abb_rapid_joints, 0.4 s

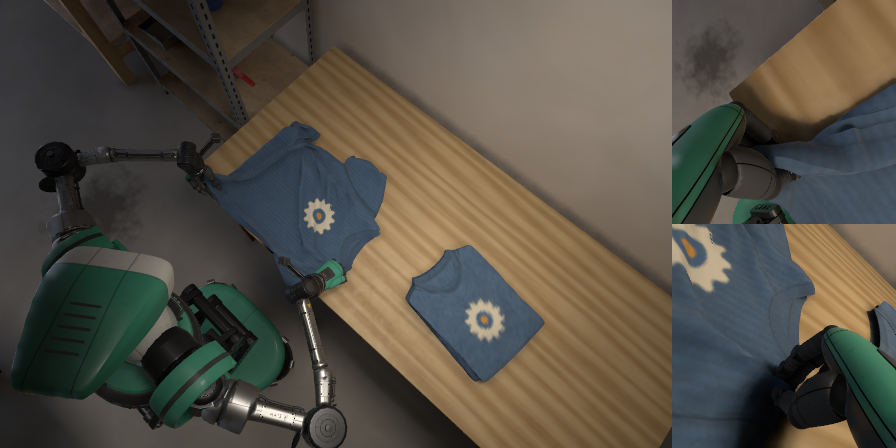R joints 75 68 -78 128 38 -72 73, 491 -212 821, 3 0 -100, 99 -11 3, 0, tips 16 44 122, 20 59 125, 4 58 125, -12 53 121, -28 55 109. L joints 99 73 -95 117 83 -88 136, 448 270 837, 1 -53 -85, 1 -85 53, 0, tips 18 -41 124, 22 -53 127, 4 -47 125, -12 -47 122, -28 -49 109. Torso joints 188. Base. Camera 329 -389 2077, 23 21 -95, 68 -73 0
T_ROB_R: MoveAbsJ [74.8,68.2,-78.4,128.0,37.6,-71.8,73.5], vmax, fine, tool0;
T_ROB_R: g_MoveTo 0.0;
T_ROB_R: Set_thumb [15.8,43.6,121.9];
T_ROB_R: Set_index [20.5,58.5,125.1];
T_ROB_R: Set_middle [3.7,57.9,124.7];
T_ROB_R: Set_ring [-12.4,52.6,121.3];
T_ROB_R: Set_little [-27.9,54.6,109.1];
T_ROB_L: MoveAbsJ [98.8,73.1,-94.7,117.2,82.8,-87.5,135.5], vmax, fine, tool0;
T_ROB_L: g_MoveTo 0.0;
T_ROB_L: Set_thumb [17.7,-40.9,124.4];
T_ROB_L: Set_index [22.3,-53.3,126.6];
T_ROB_L: Set_middle [4.4,-47.0,124.6];
T_ROB_L: Set_ring [-12.5,-47.3,121.8];
T_ROB_L: Set_little [-28.0,-49.0,108.7];
Set_torso [188.4];
Set_base [0.0,0.0,0.0];

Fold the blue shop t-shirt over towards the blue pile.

T_ROB_R: MoveAbsJ [76.2,72.1,-76.3,127.3,41.9,-67.6,67.1], vmax, fine, tool0;
T_ROB_R: g_MoveTo 0.6;
T_ROB_R: Set_thumb [21.5,79.5,98.0];
T_ROB_R: Set_index [19.8,34.1,113.8];
T_ROB_R: Set_middle [4.6,45.7,118.7];
T_ROB_R: Set_ring [-12.4,51.8,121.3];
T_ROB_L: MoveAbsJ [98.9,68.4,-93.8,114.6,83.6,-88.5,137.6], vmax, fine, tool0;
T_ROB_L: Set_thumb [22.3,-85.6,95.7];
T_ROB_L: Set_index [17.8,-23.0,110.8];
T_ROB_L: Set_middle [5.5,-35.9,118.1];
